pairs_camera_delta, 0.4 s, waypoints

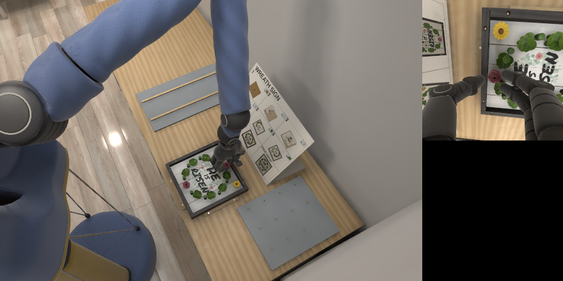R 68 90 1239, 4 44 90, -88 43 -17, 30, tips 0 -27 176, 15 26 178, -15 25 178. Base. Camera 1187, -2 -50 -87

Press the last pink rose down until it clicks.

position x=-4 y=+1 z=-2 rotation rx=-0.7 ry=-0.3 rz=+0.1 thumb thumb_x=+0 thumb_y=+0 thumb_z=+0 index index_x=+0 index_y=+0 index_z=+0 middle middle_x=+0 middle_y=+0 middle_z=+0 | base forward=+0 left=+0 turn_left=+0.0
